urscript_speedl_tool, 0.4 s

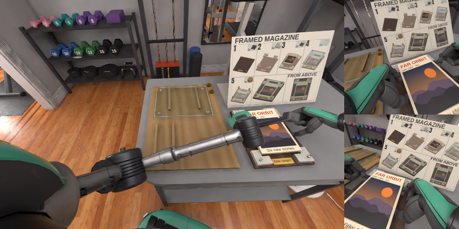R 428 456 316, -44 90 4, -2 -6 100, 25, tips 13 18 124, 15 74 125, 6 43 72, -10 41 64, -21 39 58. L 278 460 312, 46 88 6, 6 3 -100, 24, tips 13 -20 124, 14 -75 125, 7 -44 72, -10 -41 64, -22 -39 58. Base. Head 19 42. Camera 1296, -3 75 66, 100 4 0

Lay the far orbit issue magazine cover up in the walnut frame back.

speedl(in_tool([-0.006, -0.014, 0.012, -0.01, 0.12, -0.02]), a=5) # right
rq_move(187) # right
set_thumb([0.000, 0.000, 0.000]) # right
set_index([0.000, 0.000, 0.000]) # right
set_middle([0.000, 0.000, 0.000]) # right
set_ring([0.000, 0.000, 0.000]) # right
set_little([0.000, 0.000, 0.000]) # right
speedl(in_tool([0.002, 0.012, -0.003, 0.01, -0.11, 0.03]), a=5) # left
rq_move(188) # left
set_thumb([0.000, 0.000, 0.000]) # left
set_index([0.000, 0.000, 0.000]) # left
set_middle([0.000, 0.000, 0.000]) # left
set_ring([0.000, 0.000, 0.000]) # left
set_little([0.000, 0.000, 0.000]) # left
set_base([0.000, 0.000, 0.000])
set_head([0.00, 0.00])
